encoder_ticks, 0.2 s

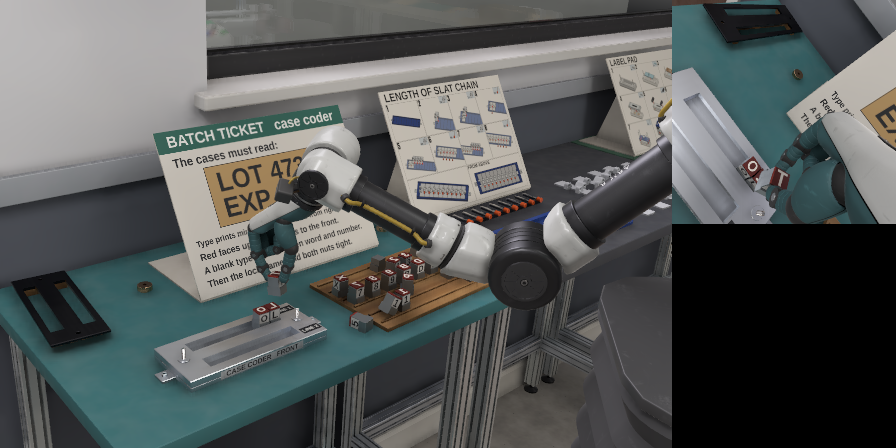R joints 35 6 79 -4 -85 17, 591 -299 104, -10 4 -99, 94 -33 -11, 5, tips 15 32 124, 17 60 126, 6 45 63, -10 42 56, -22 42 51. Torso joints 447. Base. Camera 335 744 637, 14 -91 -38, -98 -17 5
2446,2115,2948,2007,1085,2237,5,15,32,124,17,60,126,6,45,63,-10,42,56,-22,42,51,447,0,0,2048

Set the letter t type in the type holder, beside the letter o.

2509,2061,2818,1887,1110,2386,0,18,53,117,19,40,118,6,45,63,-10,41,57,-21,41,51,447,0,0,2048
